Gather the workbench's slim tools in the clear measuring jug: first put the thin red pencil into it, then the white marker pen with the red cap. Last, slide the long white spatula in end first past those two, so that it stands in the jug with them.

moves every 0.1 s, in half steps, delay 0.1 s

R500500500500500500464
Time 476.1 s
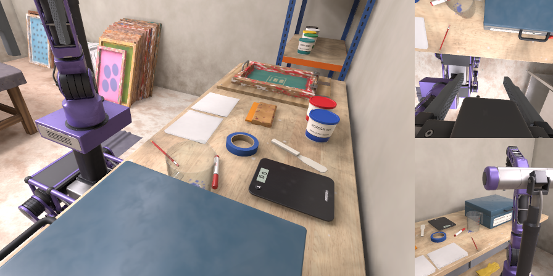C535 R430529356500600499458499409080e398499430

R507512507
R519530515502504501500
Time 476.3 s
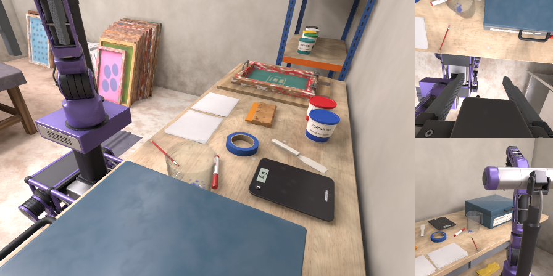C535 R431530356500600499458499409063e397498431

R535552527502508504500
R549576539503512507500
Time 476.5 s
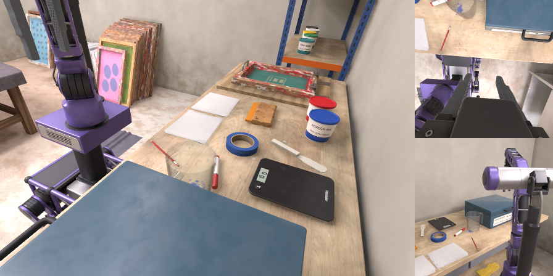C535 R433533358499600500456500410044e397498432

R558588547503514507500
R560594548504514505500
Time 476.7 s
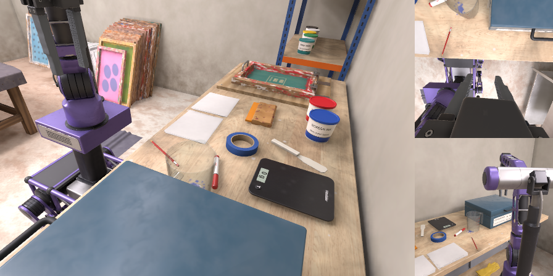C535 R439542363496600501452499412044e398498435

R561596549504516505500
R563594550504516505500
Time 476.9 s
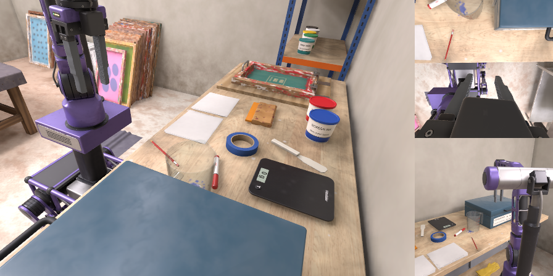C535 R445553368495600503447499415044e398497437

R561596549506516506500
R561596549506516506500
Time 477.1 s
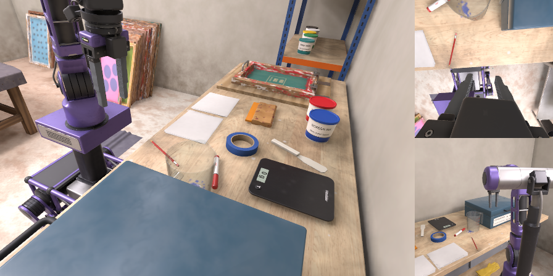C535 R452563373493600505442499418044e400497437

R561596549506516506500
R563596550506516506500
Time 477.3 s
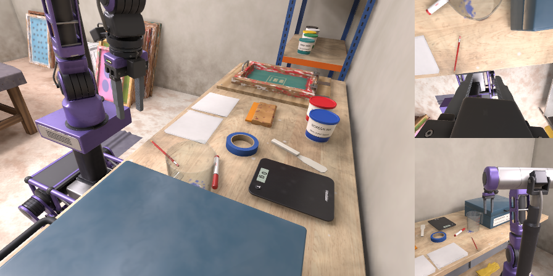C535 R458573378490599507437500422044e402498435

R561596549506516506500
R561594546504516505500
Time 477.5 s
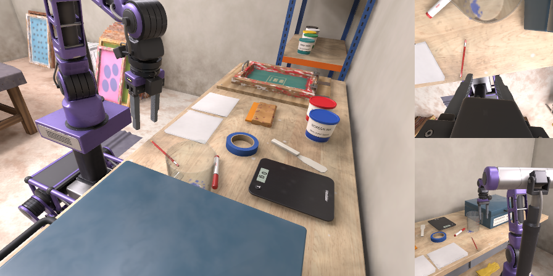C535 R467586385488599510432499427044e409500431

R556588543505516503500
R547572538505512503500
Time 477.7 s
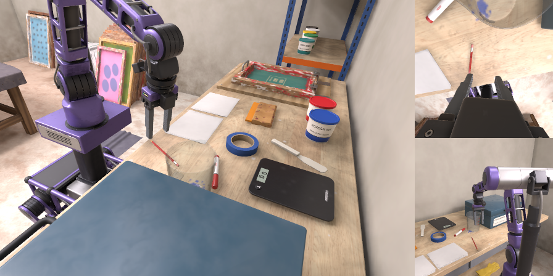C535 R472594389487598512429499430044e412502429

R535556530503510502500
R526540522502506501500
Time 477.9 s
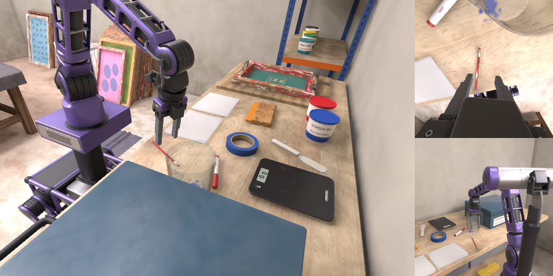C535 R476602393486598515426499433044e417504427

R514522511
R507508504501502498500
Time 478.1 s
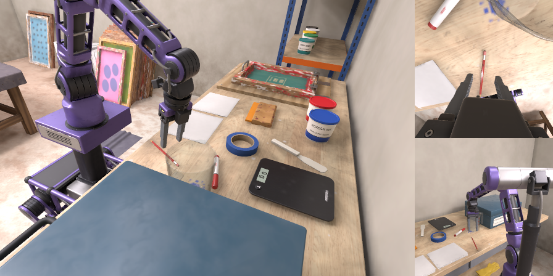C535 R479605395486598516424500435044e420506425

hold
R498500499
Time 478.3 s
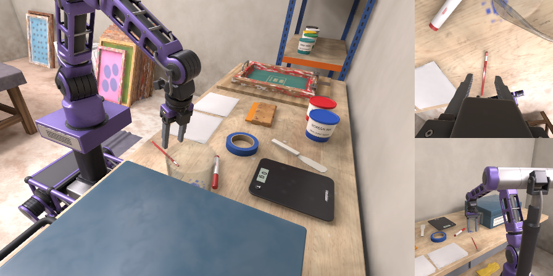C535 R479606395487598516424500435044e420506425

hold
R499510497
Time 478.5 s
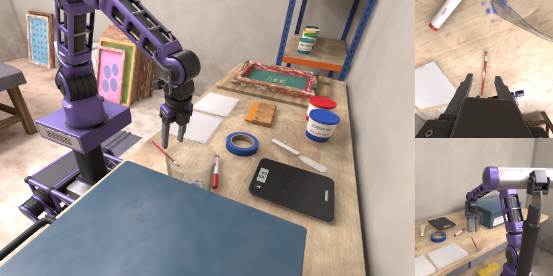C535 R479606395487598516424500435044e420506425

R499526497
R498544499
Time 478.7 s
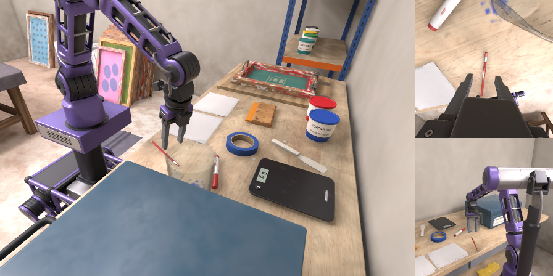C535 R479607395487598516424500435044e420506425

R497554501e513514480
R497554501e511514479
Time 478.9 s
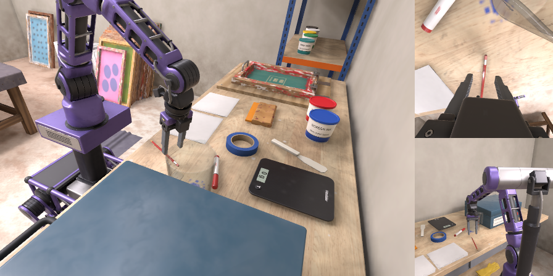C535 R479612394487598516424500435044e422507424

R498546499
R499534502
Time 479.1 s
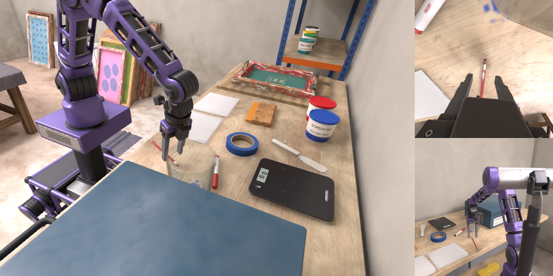C535 R479619394487598516424500435044e424509420

R499526502
R499516502
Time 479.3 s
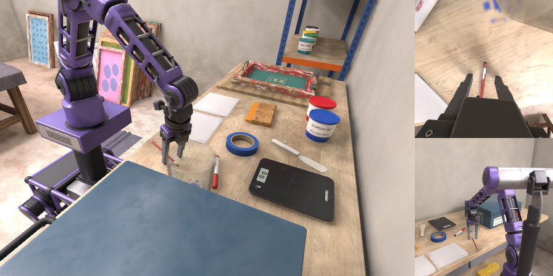C535 R479622395487598516424500435044e425510420

hold
hold
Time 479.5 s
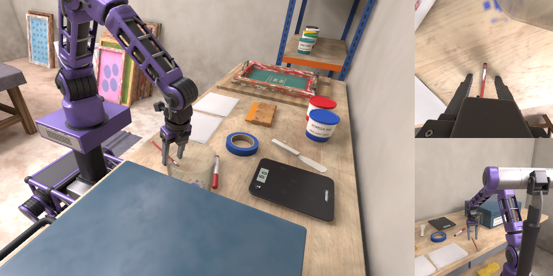C535 R479622395487598516424500435044e425510420

R499504502
R500502500500500500460
R500502500500500500460
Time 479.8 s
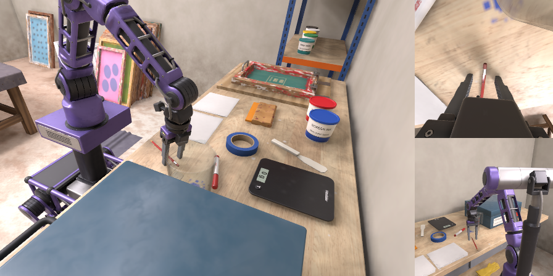C535 R479622395487598516424500435044e425510420

R498502499502500501465
hold
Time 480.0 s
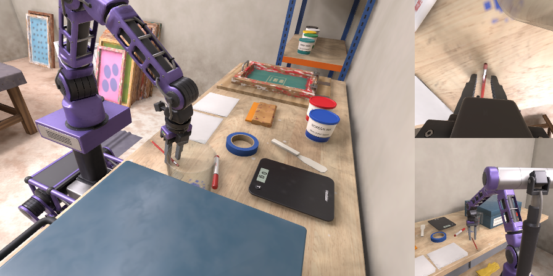C535 R479622395487598516424500435013e425510420

R499502502500500500500
hold
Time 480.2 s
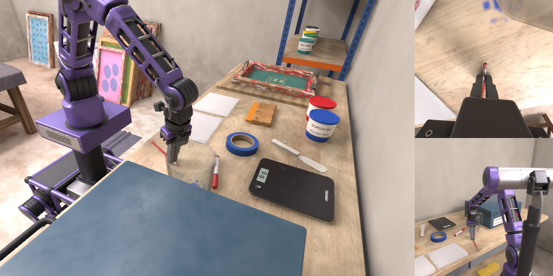C535 R478622395487598516424500435006e425510420

hold
hold
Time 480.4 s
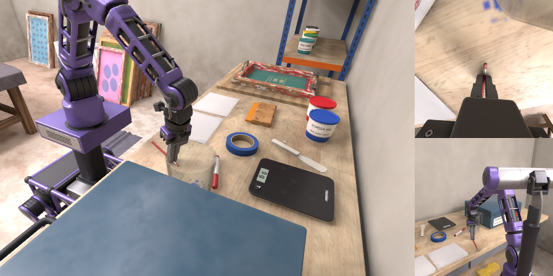C535 R478622395487598516424500435005e425510420

R507484497495502497500
R514464493488504490500
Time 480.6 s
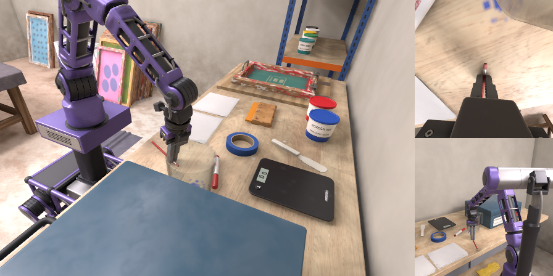C535 R478622395487598516424500435005e425510420

R521434485478508483500
R525412480472512480500
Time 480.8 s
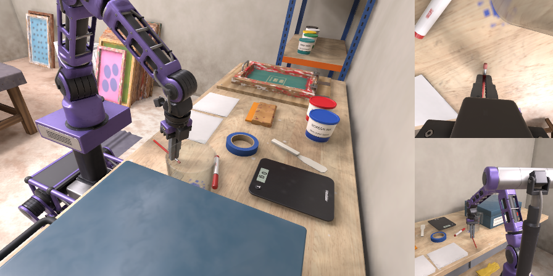C535 R480617394492599510422500437005e423508422

R525394473467514477500
R522388469464514475500
